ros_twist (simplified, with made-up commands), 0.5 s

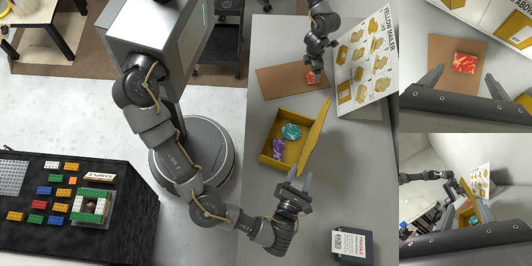R 581 -201 1051, 9 100 0, 94 -8 -32, 51. L 536 344 884, 18 9 -98, 46 -89 0, 96. Base. Camera 441 -595 2101, -21 36 -91, 93 36 -7

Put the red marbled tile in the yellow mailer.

right_twist: {linear: {x: 0.000, y: 0.000, z: 0.000}, angular: {x: 0.00, y: 0.00, z: 0.00}}
right_gripper: {position: 0.051}
left_twist: {linear: {x: 0.006, y: 0.002, z: -0.067}, angular: {x: 0.00, y: 0.00, z: -0.03}}
left_gripper: {position: 0.093}
cmd_vel: {linear: {x: 0.000, y: 0.000}, angular: {z: 0.000}}
